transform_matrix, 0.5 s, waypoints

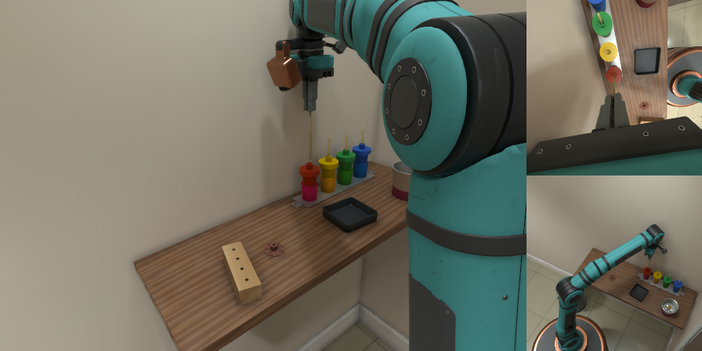R 617 -390 274, 0 0 -100, -100 8 0, 4. Base. Camera 93 217 458, 69 -58 -42, -66 -75 -6
matrix: -0.084 -0.996 0.000 0.617 -0.996 0.084 0.004 -0.390 -0.004 0.001 -1.000 0.274; gripper: 0.004
base: 0.000 0.000 0.000

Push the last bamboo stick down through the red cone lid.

matrix: -0.093 -0.996 0.001 0.618 -0.995 0.093 0.031 -0.389 -0.031 0.002 -1.000 0.213; gripper: 0.000
